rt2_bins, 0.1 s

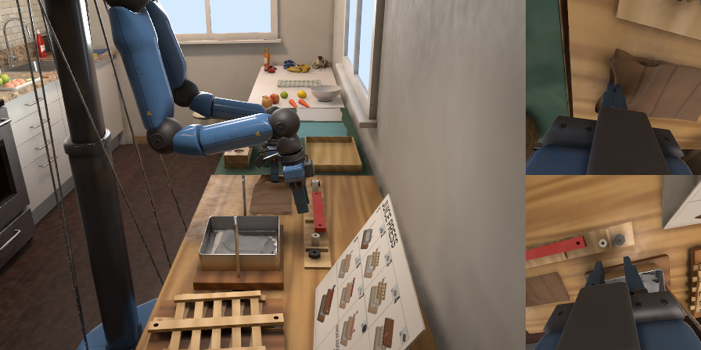R 472 -365 157, 20 -4 -98, -25 -97 -2, 37. L 477 126 22, -1 -10 -100, -20 -98 10, 2. Base. Camera 232 -1426 709, 12 91 -40, 99 -14 -3

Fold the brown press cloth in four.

0 128 128 128 128 128 128 155 127 128 130 128 128 128 254 128 128 128
